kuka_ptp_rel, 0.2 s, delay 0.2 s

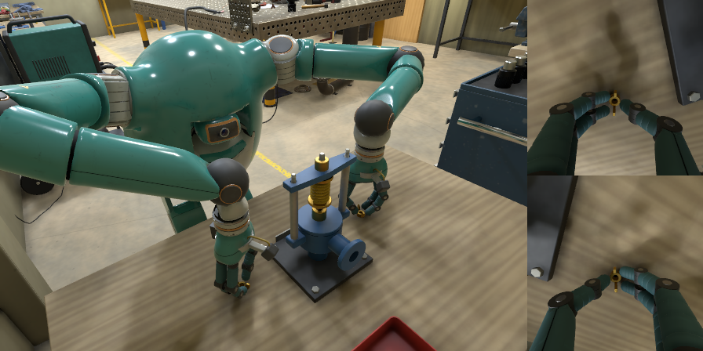R joints 127 64 -108 116 -83 62 -43, 452 -149 23, 0 0 -100, 46 -89 0, 13, tips 0 -15 144, 12 14 145, -12 15 145. L joints 93 69 -66 118 -94 87 -46, 449 189 23, -1 1 -100, -44 -90 0, 13, tips 0 15 144, 12 -15 145, -12 -15 145. Torso joints 381. Base. Camera 822 -314 536, -70 44 -56, 57 82 -6

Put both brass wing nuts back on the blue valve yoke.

R: PTP_REL {A1 -0.01, A2 -0.01, A3 0.00, A4 -0.05, A5 0.02, A6 0.00, A7 -0.04}
R: GRIP(19.4)
R: SET_middle({middle_x 0.0, middle_y 1.2, middle_z 0.5})
L: PTP_REL {A1 0.01, A2 -0.02, A3 -0.01, A4 -0.05, A5 0.01, A6 0.00, A7 -0.03}
L: GRIP(21.9)
L: SET_thumb({thumb_x 0.0, thumb_y 2.2, thumb_z 0.6})
L: SET_index({index_x 0.0, index_y -1.6, index_z 0.6})
L: SET_middle({middle_x 0.0, middle_y -1.3, middle_z -0.3})
